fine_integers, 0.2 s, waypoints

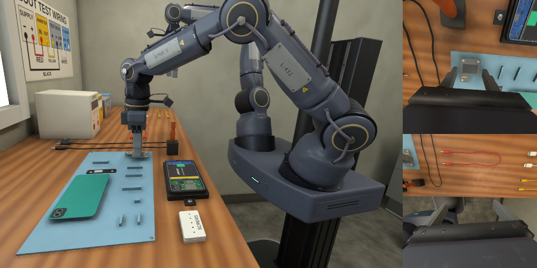R 362 -361 1069, 0 0 -100, 0 -100 0, 110. L 514 -72 850, 0 0 -100, 11 99 0, 59. Camera 550 571 1085, -33 -90 -27, -94 32 7
36200,-36128,106935,-31413,0,34,11000,51389,-7241,85007,-1677,-31339,-35,5881

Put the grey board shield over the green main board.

36208,-36130,106933,-31423,0,18,11000,51374,-7153,84205,-1665,-31339,-50,5881
